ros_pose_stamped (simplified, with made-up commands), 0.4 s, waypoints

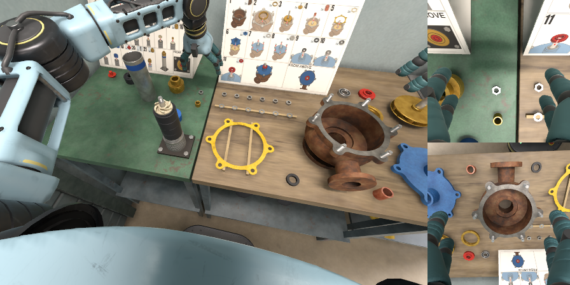R 402 -300 1120, 0 0 -100, 0 100 0, 112, tips 19 -66 131, 19 66 131, -19 66 131, -19 -66 131. L 643 165 925, 31 0 -95, 1 -100 0, 107, tips 18 61 133, 19 -62 132, -19 -60 131, -19 60 131. Base. Camera 121 14 1288, 52 11 -85, 21 -98 0
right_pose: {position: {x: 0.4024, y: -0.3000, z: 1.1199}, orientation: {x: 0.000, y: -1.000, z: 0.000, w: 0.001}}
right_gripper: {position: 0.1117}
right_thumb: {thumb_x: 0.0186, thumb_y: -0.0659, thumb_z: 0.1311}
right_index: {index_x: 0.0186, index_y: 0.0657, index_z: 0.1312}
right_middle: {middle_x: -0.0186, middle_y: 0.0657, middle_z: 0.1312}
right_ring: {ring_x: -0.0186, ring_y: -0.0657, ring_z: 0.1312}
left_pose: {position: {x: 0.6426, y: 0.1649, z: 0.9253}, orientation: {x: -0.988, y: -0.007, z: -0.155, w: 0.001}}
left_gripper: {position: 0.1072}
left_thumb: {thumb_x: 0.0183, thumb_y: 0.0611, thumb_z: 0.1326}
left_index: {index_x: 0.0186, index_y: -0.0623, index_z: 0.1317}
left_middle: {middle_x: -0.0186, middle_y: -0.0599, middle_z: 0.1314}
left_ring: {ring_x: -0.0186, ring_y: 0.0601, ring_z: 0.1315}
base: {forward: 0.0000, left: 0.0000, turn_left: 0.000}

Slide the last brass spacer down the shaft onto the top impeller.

right_pose: {position: {x: 0.4021, y: -0.2999, z: 1.1200}, orientation: {x: 0.000, y: -1.000, z: 0.000, w: 0.001}}
left_pose: {position: {x: 0.6131, y: 0.1714, z: 0.9379}, orientation: {x: -0.985, y: 0.162, z: -0.065, w: -0.007}}
left_gripper: {position: 0.0777}
left_thumb: {thumb_x: 0.0184, thumb_y: 0.0454, thumb_z: 0.1315}
left_index: {index_x: 0.0186, index_y: -0.0462, index_z: 0.1314}
left_middle: {middle_x: -0.0186, middle_y: -0.0422, middle_z: 0.1314}
left_ring: {ring_x: -0.0186, ring_y: 0.0430, ring_z: 0.1315}
